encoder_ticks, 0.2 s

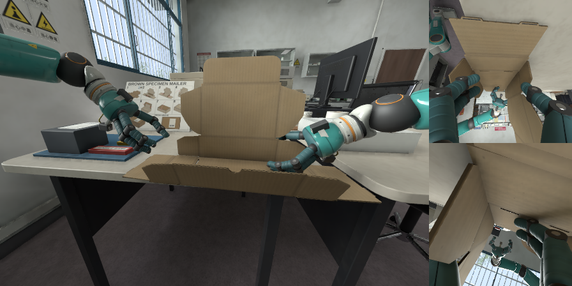R joints 78 71 -66 97 -42 32 -10, 547 -98 34, 17 85 -50, -93 -3 -37, 58, tips 0 -43 145, 12 31 145, -12 35 146. L joints 74 82 -52 98 -52 57 18, 521 203 79, 5 -72 -69, 100 1 6, 70, tips 0 44 146, 12 -43 146, -12 -43 146. Torso joints 369. Base. Head 7 18. Camera 185 11 184, 94 11 -31, 12 -99 0
2930,2852,1296,3155,1572,2417,1939,58,0,-43,145,12,31,145,-12,35,146,2891,2979,1457,3163,1461,2699,2248,70,0,44,146,12,-43,146,-12,-43,146,369,0,0,2048,2126,2256

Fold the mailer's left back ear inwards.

2923,2846,1295,3150,1566,2414,1925,57,0,-39,145,12,36,146,-12,35,146,2932,2900,1441,2999,1456,2810,2182,70,0,44,145,12,-43,146,-12,-43,146,368,0,0,2048,2125,2255
